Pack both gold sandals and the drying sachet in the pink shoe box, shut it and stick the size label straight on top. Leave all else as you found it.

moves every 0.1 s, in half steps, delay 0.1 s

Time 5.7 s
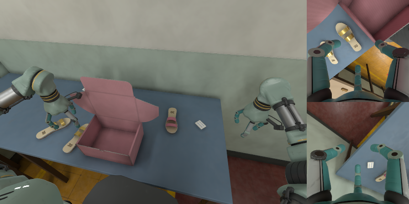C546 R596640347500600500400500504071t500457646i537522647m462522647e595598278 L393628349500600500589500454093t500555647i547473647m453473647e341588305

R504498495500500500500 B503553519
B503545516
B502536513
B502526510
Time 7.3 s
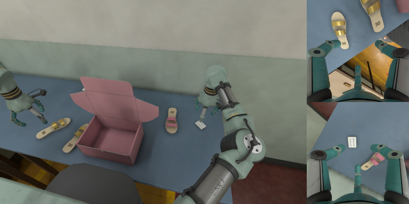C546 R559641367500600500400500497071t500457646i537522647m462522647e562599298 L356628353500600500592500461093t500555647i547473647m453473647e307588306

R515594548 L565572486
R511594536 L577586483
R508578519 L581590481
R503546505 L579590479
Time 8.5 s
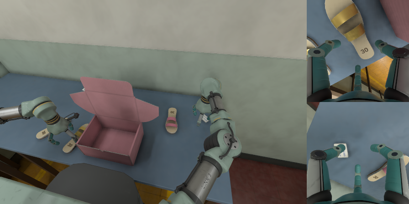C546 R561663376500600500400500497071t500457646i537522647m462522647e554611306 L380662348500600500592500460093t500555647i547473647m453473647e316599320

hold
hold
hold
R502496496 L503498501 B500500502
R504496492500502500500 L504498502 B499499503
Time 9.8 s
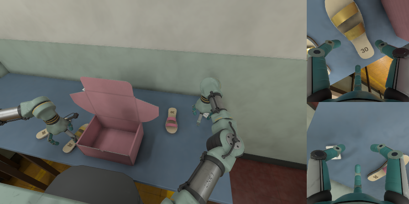C546 R561663376500600500400500496071t500457646i537522647m462522647e556611306 L379662348500600500592500461093t500555647i547473647m453473647e317599316

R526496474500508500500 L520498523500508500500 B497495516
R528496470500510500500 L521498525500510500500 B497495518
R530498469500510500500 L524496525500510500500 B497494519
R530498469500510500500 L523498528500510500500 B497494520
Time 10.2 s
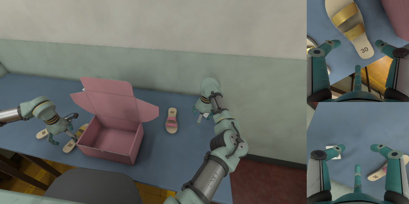C546 R561663376500600500400500496071t500457646i537522647m462522647e559611306 L379662348500600500592500461093t500555647i547473647m453473647e318599313

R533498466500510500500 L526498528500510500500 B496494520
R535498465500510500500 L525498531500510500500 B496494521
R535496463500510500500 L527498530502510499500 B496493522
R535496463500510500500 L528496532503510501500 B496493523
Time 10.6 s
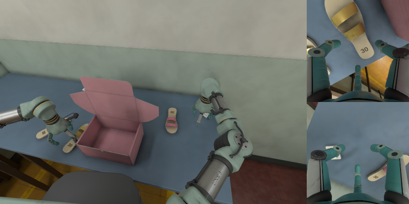C546 R561663376500600500400500496071t500457646i537522647m462522647e563612306 L379662347500600500592500461093t500555647i547473647m453473647e321598309

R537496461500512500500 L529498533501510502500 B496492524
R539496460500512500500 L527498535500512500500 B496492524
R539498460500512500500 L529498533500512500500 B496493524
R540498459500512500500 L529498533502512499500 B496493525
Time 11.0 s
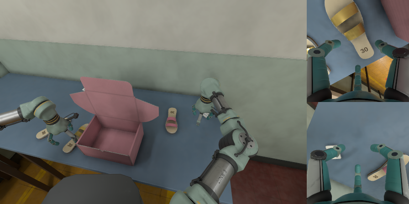C546 R561663376500600500400500497071t500457646i537522647m462522647e567612306 L380662348500600500592500461093t500555647i547473647m453473647e324598304

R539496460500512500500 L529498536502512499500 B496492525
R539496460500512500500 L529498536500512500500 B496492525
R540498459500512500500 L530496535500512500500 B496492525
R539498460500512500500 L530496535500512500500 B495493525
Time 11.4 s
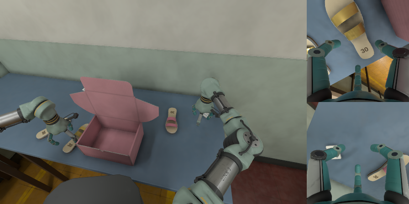C546 R561663376500600500400500497071t500457646i537522647m462522647e571611306 L379662348500600500592500461093t500555647i547473647m453473647e328597300

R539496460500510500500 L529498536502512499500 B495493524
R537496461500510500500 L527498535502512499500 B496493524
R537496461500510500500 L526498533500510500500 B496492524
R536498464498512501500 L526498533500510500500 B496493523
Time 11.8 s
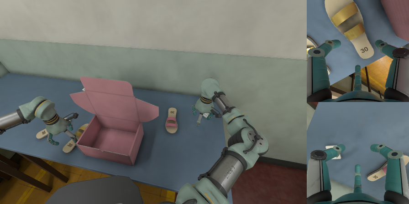C546 R561663376500600501400500496071t500457646i537522647m462522647e575611307 L379662347500600500592500461093t500555647i547473647m453473647e332597295

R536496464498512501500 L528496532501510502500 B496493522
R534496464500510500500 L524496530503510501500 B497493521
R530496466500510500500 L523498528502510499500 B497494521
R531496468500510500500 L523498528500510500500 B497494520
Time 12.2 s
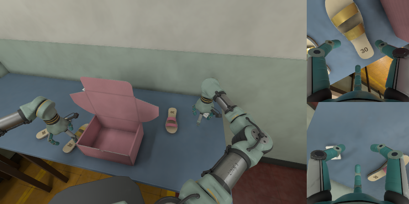C546 R561663376500600500400500496071t500457646i537522647m462522647e579609308 L380662348500600500592500461093t500555647i547473647m453473647e337596291

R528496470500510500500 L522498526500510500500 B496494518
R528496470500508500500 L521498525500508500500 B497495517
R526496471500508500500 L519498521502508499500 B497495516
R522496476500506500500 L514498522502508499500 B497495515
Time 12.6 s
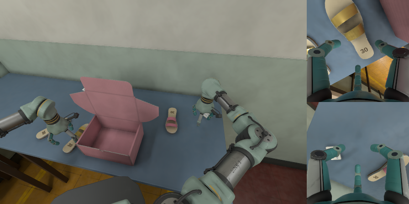C546 R561663376500600500400500497071t500457646i537522647m462522647e581608308 L380662348500600500592500461093t500555647i547473647m453473647e341596289

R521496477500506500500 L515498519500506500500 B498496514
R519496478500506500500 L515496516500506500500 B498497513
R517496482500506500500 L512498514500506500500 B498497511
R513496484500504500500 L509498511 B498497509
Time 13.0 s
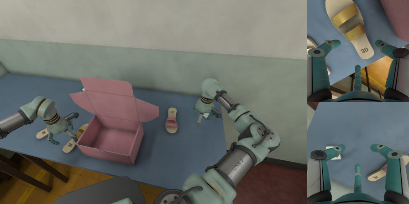C546 R561663376500600500400500497071t500457646i537522647m462522647e583607309 L380662348500600500592500461093t500555647i547473647m453473647e344596287

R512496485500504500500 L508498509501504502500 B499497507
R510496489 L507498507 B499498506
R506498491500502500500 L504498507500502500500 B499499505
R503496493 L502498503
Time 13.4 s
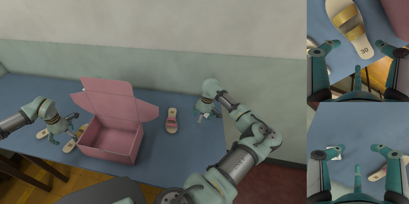C546 R561663376500600500400500496071t500457646i537522647m462522647e584606309 L380662348499600500592500461093t500555647i547473647m453473647e346596286

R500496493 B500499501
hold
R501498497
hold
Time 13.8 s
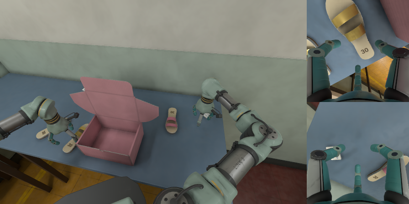C546 R561663376500600500400500496071t500457646i537522647m462522647e584606309 L380662348500600500592500461093t500555647i547473647m453473647e347596286

hold
hold
R508496509500498500500
R519494526
R537492552500494500500
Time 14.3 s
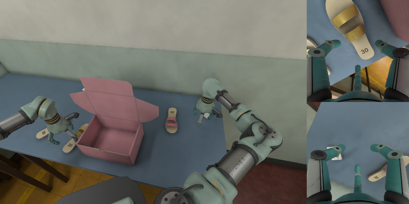C546 R562663377500600500400500496071t500457646i537522647m462522647e584606309 L380662348500600500592500461093t500555647i547473647m453473647e347596286

R550490572502492499500
R556494578502492499500 L499504498
R552502569502492499500 L501510497
R532518541 L499522496
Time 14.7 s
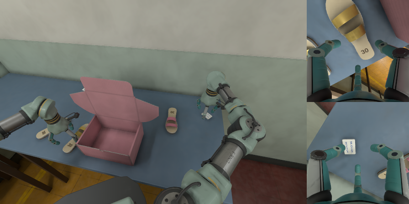C546 R571662390499600500400499492071t500457646i537522647m462522647e577608317 L380663348500600500592500461093t500555647i547473647m453473647e347596286

R514532517 L498530494
R503542501 L498538494
R501542497501500497500 L498538494
R501534497 L498530497
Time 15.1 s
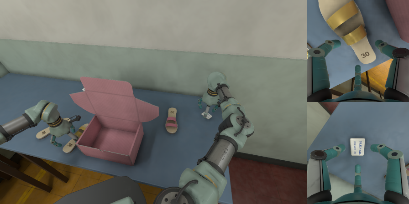C546 R574669393499600500401499490071t500457646i537522647m462522647e571611323 L380669348500600500592500461093t500555647i547473647m453473647e347599286

R499522498 L498522497
R498510497
hold
hold
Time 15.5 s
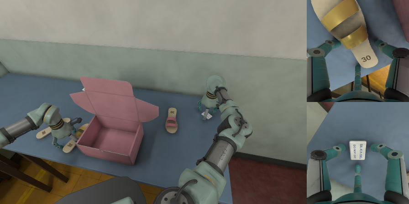C546 R574672394500600500401500490070t500457646i537521646m462521646e571613323 L380672348500600500592500461093t500555647i547473647m453473647e347602286

Rt500504500i497498500m504499500 Lt500496500i496502500m503502500
Rt500512500i490494500m510495500 Lt500488500i489506500m510506500
Rt500512500 Lt500488500
Rt500512500i490495500m510495500 Lt500488500i489506500m510506500
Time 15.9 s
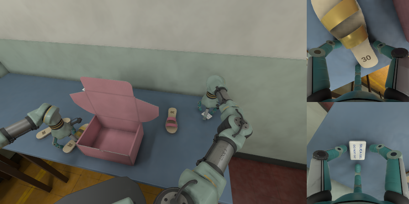C546 R574672394500600500401500490059t500464647i533519646m466519646e571613323 L380672348500600500592500461082t500547647i543475647m457475647e347602286

Rt500512500i490495500m510494500 Lt500492500i490506500m510506500
Rt500512500i490495500m510494500 Lt500502500i490506500m501500500
Rt500499500i501500500m510494500 Li490506500m499500500
Rt500503498i496496498m501499499 Lt500496499i499501499m502502499
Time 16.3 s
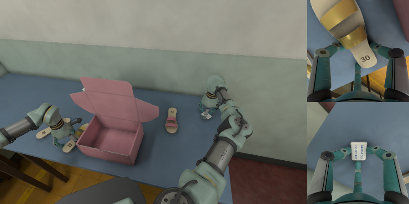C546 R575672393500600500401500490041t500473648i526517647m477513647e571613323 L380672348500600500592500461068t500543647i533481647m462478647e347602286

Rt500507497i491493496m505498497 Lt500490498i496503498m508505498
Rt500512495i486491494m507497495 Lt500486497i492505497m513507497
R498498497t500511496m508496496 L499498496t500487497i490507497m513508497
R498482497 L498482497t500487498m511508498
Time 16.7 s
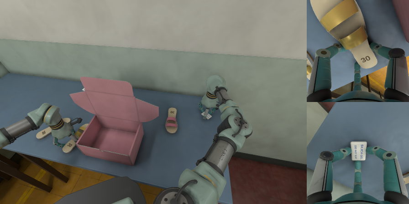C546 R574673393500600500401500490038t500474646i526516646m479512645e571613323 L380673348500600500592500461059t500541646i527483645m468478645e347602286

R495462496t500509497i489492496 L498462497
R485436484i488491496 L498430494
R471422467 L498406487
R453420447 L497390478
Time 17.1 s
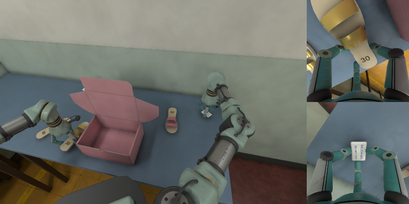C546 R573666393500600500401500490038t500474646i525516646m479512645e572611322 L380665347500600500592500461056t500541647i525483645m471478645e346599286

R439424432 L493384471
R430428426 L492384469
R426430424 L493390471
R426430424 L495412477
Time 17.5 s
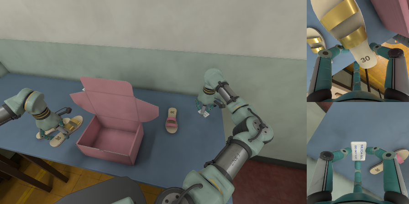C546 R561651380501600501401501490038t500474646i525516646m478512645e581604313 L379643342500600500592500461056t500541647i525483645m471478645e343583281

R428430423 L496436483
R429430425 L498466489
R430434429 L498484494
R444446444
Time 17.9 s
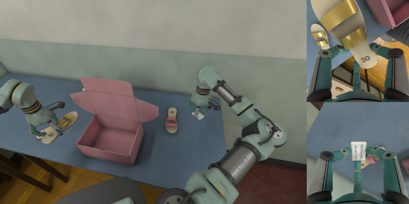C546 R550641368501600501401501490038t500474646i525516646m478512645e584601310 L378635340500600500592500461056t500541647i525483645m471478645e343578279

R461460459
R477478477m507497498
hold
hold
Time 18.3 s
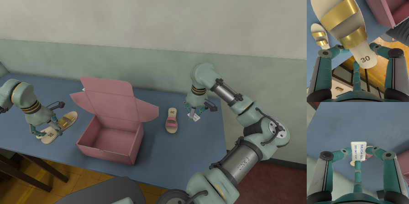C546 R543635362500600500401501490038t500474646i525516646m478512645e585598309 L378635340500600500592500461056t500541647i525483645m471478645e343578279

hold
L498498497502500499500
hold
R498494497i489490495m508497497
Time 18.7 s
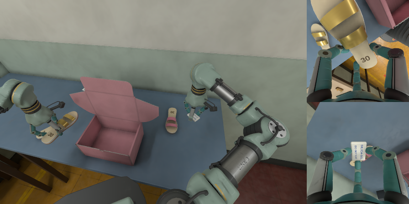C546 R543635362500600500401500490038t500474646i525516646m478512645e584598309 L378635340500600500592500461056t500541647i525483645m471478645e343578279

hold
R498496497 L501496497
hold
R498496497
R498496497
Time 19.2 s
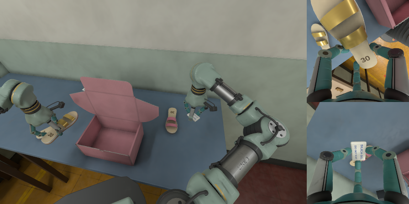C546 R543635362500600500401500490038t500474646i526515646m479513645e584598309 L378635340500600500592500461056t500541647i525483645m471478645e343578279

hold
L498498497
R497496499 L497498495 B500500499
R494496502500498500500 L495498492 B501501497
R492496503 L493496490500498500500 B501502495
R489496505500496500500 L492496488 B501502493
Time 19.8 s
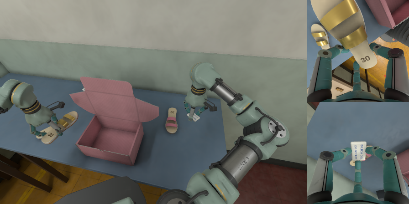C546 R543635362500600500400500490038t500474646i526515646m479513645e584598309 L378635340500600500592500460056t500541647i525483645m471478645e343578279

R487496506 L490496485500496500500 B501502492
R486496507500496500500 L491496482500496500500 B502503491
R485498510500494500500i488491495m506497498 L490498481500494500500 B502503489
R482496512502494499500 L486498478502494499500 B502504488
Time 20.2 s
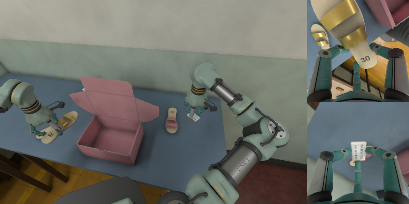C546 R543635361500600500400500490038t500474646i526515646m479513645e583598308 L378635341500600500592500460056t500541647i525483645m471478645e341578281

R480498513502494499500 L484498475502492499500 B502504486
R475496514500494500500 L482496473502492499500e482512483 B503504485
R475496516500492500500 L481498472500492500500 B503505484
R474496519500492500500 L481498472500492500500 B503505483
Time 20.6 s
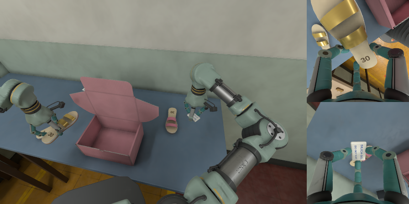C546 R543635361500600500400500490038t500474646i525515646m478513645e582598307 L378635341500600501592500460056t500541647i525482645m471478645e338579282

R472496519500490500500 L479498468500492500500 B503505481
R472496519501490502500 L480496465500490500500 B504506480
R470498520503490501500 L479496464500490500500 B504507479
R467496522502490499500i487490494 L476496463500490500500 B504506478
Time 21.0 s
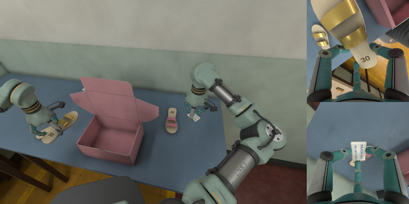C546 R543635361500600500400500490038t500474646i525515646m478513645e580598306 L379635341500600500592500460056t500541647i525482645m471478645e334580285

R465496523502490499500 L473498463499490498500 B504506478
R466496525500490500500 L475496462499490498500 B504507477
R466498525500488500500 L475498462500488500500 B504507476
R463496524500488500500 L475498459500488500500 B504507476
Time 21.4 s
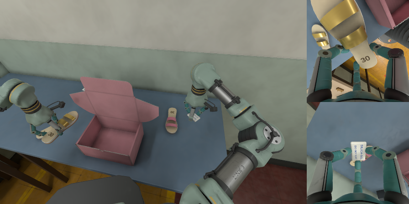C546 R543635361500600500400500491038t500474646i525515646m478512645e578599304 L378635341500600500592500460056t500541647i525482645m471478645e330580289

R463496524500488500500 L475498459500488500500 B505507476
R464496526500488500500 L474496457500488500500 B505507475
R463498527500488500500 L473496458500488500500 B504507475
R463498527502488499500 L473498458500488500500 B504508475
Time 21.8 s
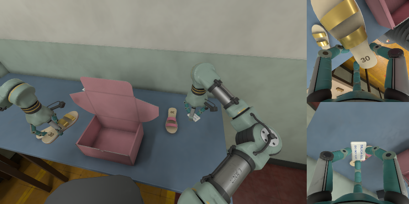C546 R543634361500600500400500490038t500474646i525515646m478512645e575599303 L379635341500600500592500460056t500541647i525482645m471478645e326581294

R463496524503488501500 L474496457500488500500 B505508475
R463496527502488499500 L473498458500488500500 B505507476
R464498529500488500500 L474498460499488498500 B504507476
R464498526500488500500 L476496460500488500500 B504507476
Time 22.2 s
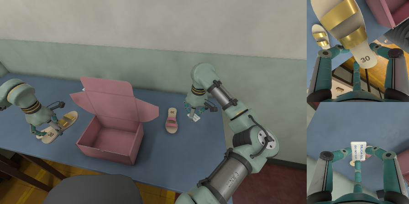C546 R543634361500600500400500490038t500474646i525515646m478512645e573599301 L378635341500600500592500460056t500541647i525482645m471478645e322582299

R465496523501490502500 L475496459500490500500 B504507476
R465496523501490502500 L476496460500490500500 B504507477
R468496524500490500500 L476498463500490500500 B504506478
R468498524500488500500 L477496465500490500500 B504506479
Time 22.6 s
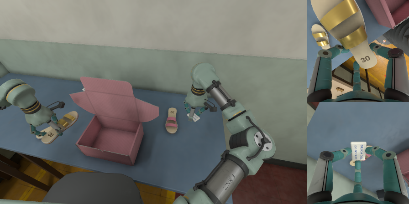C546 R543635361500600500400500491038t500474646i525515646m478512645e570599300 L378635340500600500592500460056t500541647i525482645m471478645e319583303

R472498523502490499500 L480496465500490500500 B504506479
R473498520502490499500 L481496467500490500500 B504506480
R472496519500492500500t501509497i488491495m505498499 L481498467500490500500 B503505481
R473496518500492500500 L480498470500492500500 B503505483
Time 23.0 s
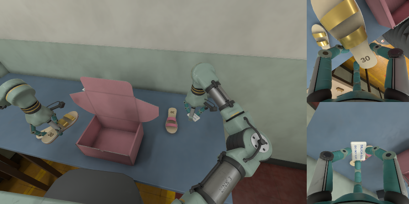C546 R543635361500600500400500490038t500474646i525515646m478512645e567599299 L378635341500600500592500460056t500541647i525482645m471478645e317584308

R477496515500492500500 L483496470500492500500 B503505484
R478498514500492500500 L485496474500492500500 B503505485
R481498515500494500500t501506498i491492496m502500499 L485498477500492500500 B502504486
R482498512500494500500 L486498478500494500500 B502503488
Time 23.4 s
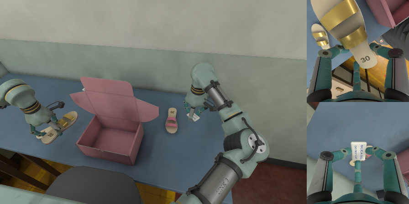C546 R542634361500600500401500490038t500474646i525516646m478513646e564599299 L378635340500600500592500460056t500541647i525482645m471478645e315585311

R485496510502494499500 L489496479 B502503489
R487498509i490491496m504499499 L492496481500496500500 B502503491
R490498507500496500500t501508497i489490495m505498498 L493496486500496500500 B501503492
R492498505t501509497m507498498 L492496488 B501502494
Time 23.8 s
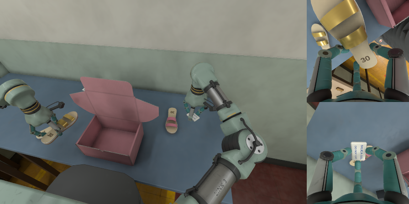C546 R542634361501600500401501490039t500474646i525516646m477513646e563599298 L378635340500600500592500460056t500541647i525482645m471478645e314586313

R492496503i488489494m507497498 L495496489500498500500 B501501495
Rm507498498
hold
Rt501508497i490491496m504499499
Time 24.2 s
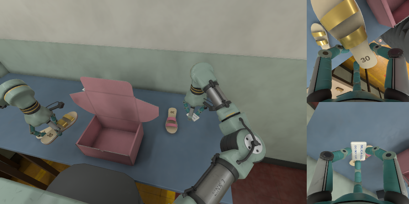C546 R542634362500600500401500490038t500474646i525515646m478513646e562599298 L378635340500600500592500460056t500541647i525482645m471478645e313587314

Rt501509497i489491495m505498498
Ri489490495m506498498
Ri488490495
Rt501506498i492492497m502500500
hold
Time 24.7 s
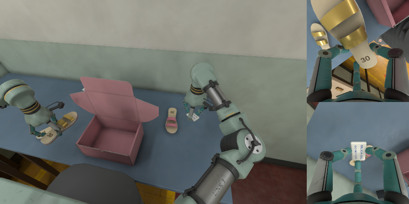C546 R542634362500600500400500490038t500474646i525515646m478513646e562599298 L378635340500600500592500460056t500541647i525482645m471478645e314587314

Ri491492496
hold
hold
L517498501503510501500
L538498504504524499500
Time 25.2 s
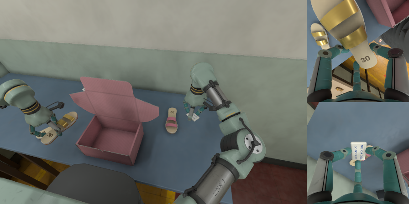C546 R542635362500600500400500490039t500474646i525516646m477513646e562599298 L378635340500600500592500460056t500541647i525482645m471478645e314587314

L572498508507544500500
Rt500507497i490491495m504499498 L597498513510562501500
L616498520513572501500
L622498525513576501500
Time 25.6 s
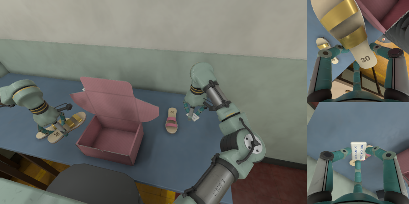C546 R542634362500600500400500490039t500474646i525515646m477513646e562599298 L388635342500600504580502440056t500541647i525482645m471478645e321584323

Rt501509497i489490495m505498498 L622498530512576504500
Ri488489495m507497498 L620498534513576506500
L621498538513576506500
L619498539513576506500
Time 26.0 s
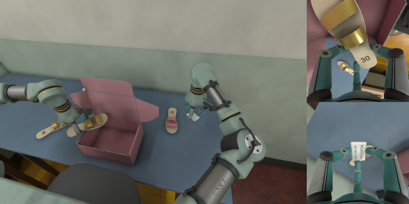C546 R542635362500600500400500490038t500474646i525515646m478513645e562599298 L410635348500599511544510411056t500541647i525482645m471478645e340579337

Rm506498498 L616502539513574506500
L605510536513568506500
L577534526511550502500
L546560515508530502500
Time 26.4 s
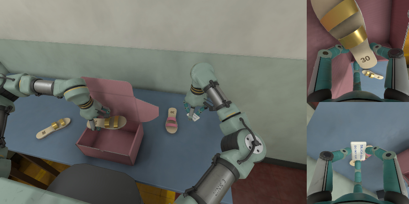C546 R542635362500600500400500490038t500474646i525515646m478513646e562598298 L431636355503598518499518402055t500541647i525482645m471478645e360576346

L518584505504514499500
L504596499
L498600497
L498596497
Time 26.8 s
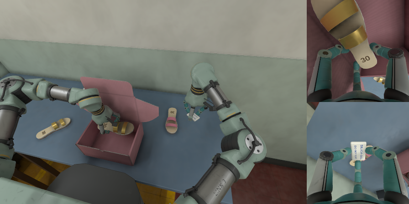C546 R542635362500600500400500490038t500474646i525515646m478513646e562598298 L438650357504598521485521403055t500541647i525483645m471478645e366583349

L498568497
L499542498
L499528498
L499530498
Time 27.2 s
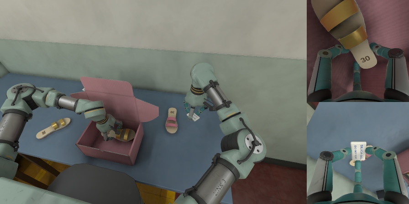C546 R542635362500600500400500490038t500474646i525515646m478513646e562599298 L438664357504598521485521403055t500541647i525483645m471478645e366592350

L498528497
L497520499m506507498
L497510499t500492498i500503500m503505499
Lt500498499i507499501m496502500
